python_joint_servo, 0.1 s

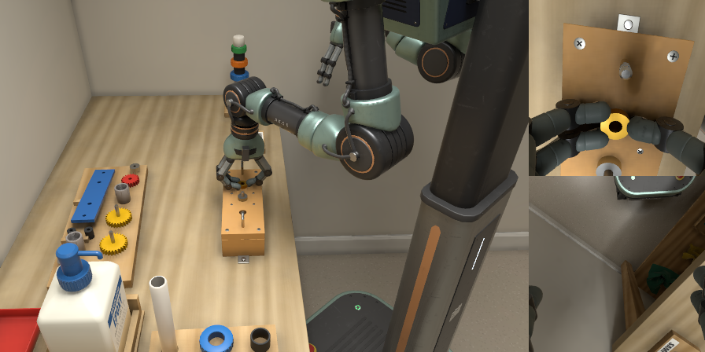R joints -1 -7 115 -7 -114 -93, 395 -212 188, 0 0 -100, 0 100 0, 126, tips 0 -75 146, 12 74 147, -12 74 147. L joints -23 -2 112 -3 -87 54, 299 235 65, 4 2 -100, -58 -81 -4, 12, tips 0 16 129, 12 -13 131, -12 -13 130. Torso joints 872. Base. Camera -387 812 751, 59 -55 -59, -68 -73 1
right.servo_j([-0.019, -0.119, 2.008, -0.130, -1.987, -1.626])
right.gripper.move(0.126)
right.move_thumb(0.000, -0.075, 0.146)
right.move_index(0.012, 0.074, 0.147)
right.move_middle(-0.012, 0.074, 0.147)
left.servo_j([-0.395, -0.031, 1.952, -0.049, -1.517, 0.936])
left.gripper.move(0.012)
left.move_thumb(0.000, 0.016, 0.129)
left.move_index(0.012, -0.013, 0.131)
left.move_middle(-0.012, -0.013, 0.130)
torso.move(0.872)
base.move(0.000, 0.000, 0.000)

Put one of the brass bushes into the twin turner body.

left.servo_j([-0.394, -0.031, 1.950, -0.049, -1.516, 0.936])
left.gripper.move(0.016)
left.move_thumb(0.000, 0.019, 0.129)
left.move_index(0.012, -0.015, 0.131)
left.move_middle(-0.012, -0.016, 0.130)
